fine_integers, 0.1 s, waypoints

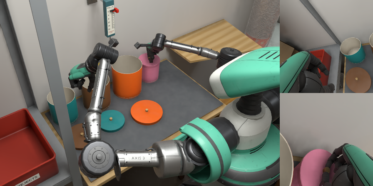R 706 -167 125, 5 -3 -100, 88 -47 6, 3, tips 18 34 106, 18 58 108, 7 45 63, -10 42 56, -22 42 51. L 479 337 354, 0 0 -100, -85 -53 0, 11, tips 15 -28 124, 15 -65 126, 7 -44 75, -10 -40 66, -22 -39 59. Base. Camera -295 696 1111, 57 -46 -68, -61 -79 3
70610,-16716,12509,26489,15930,432,259,1754,3392,10567,1834,5787,10780,662,4515,6274,-1048,4207,5640,-2208,4193,5116,47936,33735,35395,27420,-15294,104,1148,1496,-2809,12428,1505,-6517,12571,654,-4397,7456,-993,-4004,6589,-2160,-3896,5950,0,0,0

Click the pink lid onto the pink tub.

70606,-16710,10978,26514,15945,319,0,1864,4338,10122,2038,4738,10227,665,4436,6327,-971,4147,5693,-2143,4116,5073,48139,33714,35270,27379,-15246,56,1081,1477,-2794,12415,1487,-6520,12570,649,-4403,7472,-1007,-4027,6607,-2124,-3913,5929,-5,25,-4
